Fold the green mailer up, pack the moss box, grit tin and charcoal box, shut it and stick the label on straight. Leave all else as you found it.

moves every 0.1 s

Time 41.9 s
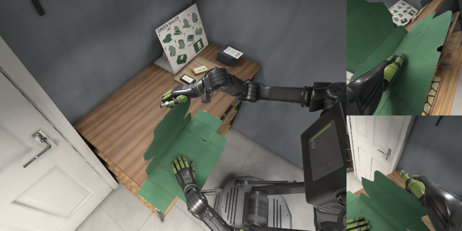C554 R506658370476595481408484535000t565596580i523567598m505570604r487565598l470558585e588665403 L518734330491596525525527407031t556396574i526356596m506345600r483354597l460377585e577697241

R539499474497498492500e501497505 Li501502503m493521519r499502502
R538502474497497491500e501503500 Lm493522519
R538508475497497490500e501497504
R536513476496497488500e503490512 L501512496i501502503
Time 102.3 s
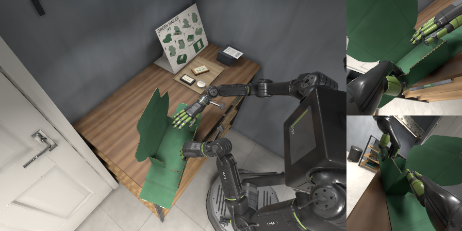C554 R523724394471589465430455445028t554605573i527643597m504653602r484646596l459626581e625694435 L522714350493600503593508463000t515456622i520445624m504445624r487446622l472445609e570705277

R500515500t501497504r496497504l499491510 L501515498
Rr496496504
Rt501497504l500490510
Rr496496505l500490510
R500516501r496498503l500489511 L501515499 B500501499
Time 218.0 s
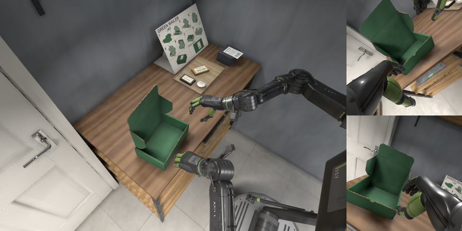C554 R529676377456589493420464549045t515517624i521576625m504577625r488577622l473579609e637649405 L522691326498600501573502432084t515503625i521404626m504404625r488403621l472403606e540664234

hold
hold
R501498500 B502499497
B508496488
R501499501 B516491476
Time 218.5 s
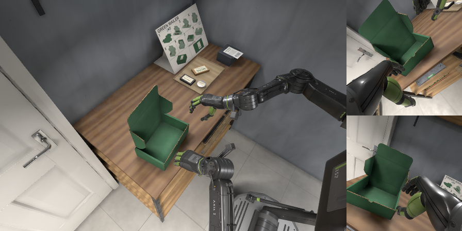C554 R530675380456589494421464550045t515517624i521576625m504577625r488577622l473579609e638649407 L522691329498600501572502431084t515503625i521404626m504404625r488403621l472403606e539664237

B525486463
B532481451
B538477442
B543474435
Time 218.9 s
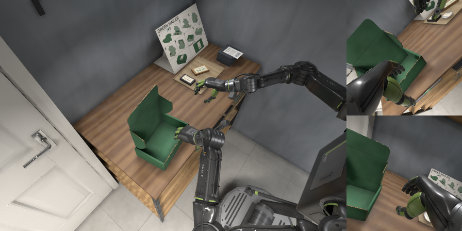C554 R537676411455590500429464561045t515517624i521576625m504577625r488577622l473579609e649649421 L522691361498600501562502422084t515503625i521404626m504404625r488403621l472403606e527664267

B547472429
B548471425
B548471425
B547471427
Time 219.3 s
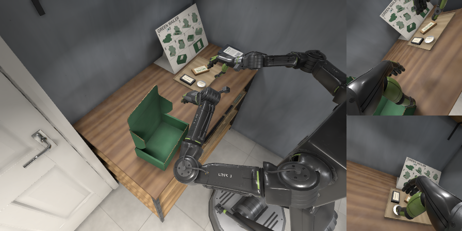C554 R558676455457590510444464575045t515517624i521576625m504577625r488577622l473579609e670649440 L532691410499600501543502410084t515503625i521404626m504404625r488403621l472403606e516664317

B545473431
B542475436
B536479445
B530483455
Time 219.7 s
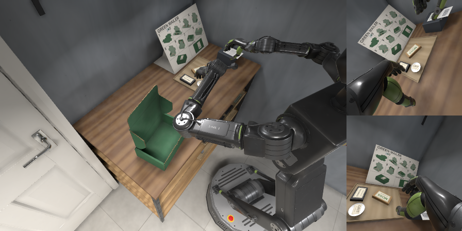C554 R584676489459589518460464584045t515517624i521576625m504577625r488577622l473579609e691649453 L550691450499600501525502403084t515503625i521404626m504404625r488403621l472403606e516664362

B522487467
B514492479
L499498497 B506497491
hold
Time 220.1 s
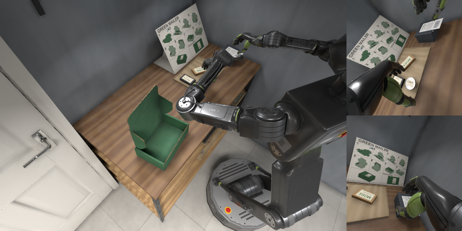C554 R596676500460589521466464587045t515517624i521576625m504577625r488577622l473579609e699649456 L559691463499600502518502402084t515503625i521404626m504404625r488403621l472403606e518664378

hold
hold
hold
hold
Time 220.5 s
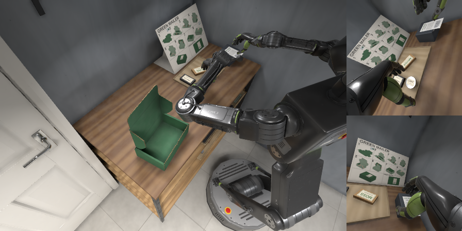C554 R595676499461589521466464587045t515517624i521576625m504577625r488577622l473579609e699649456 L558691462499600502518502402084t515503625i521404626m504404625r488403621l472403606e518664378

hold
hold
hold
hold
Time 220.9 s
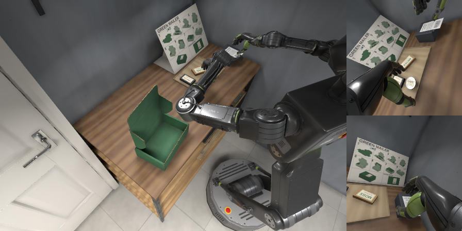C554 R595676499461589521466464587045t515517624i521576625m504577625r488577622l473579609e699649456 L558691463499600502518502402084t515503625i521404626m504404625r488403621l472403606e518664378

L495502520500497500500
L491506541500494500500
L490507548500493500500
L489507548500492500500
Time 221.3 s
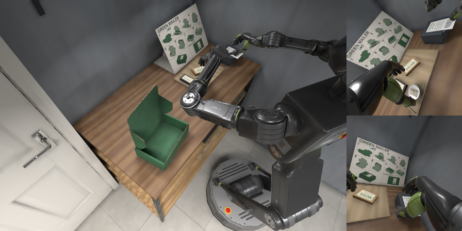C554 R595676500461589521466464587045t515517624i521576625m504577625r488577622l473579609e699649456 L555693477500600501525501403084t515503625i521404626m504404625r488403621l472403606e524663387

L488506548500492500500
L489505546501492500500
L489504543501493500500
L490504541501493501500
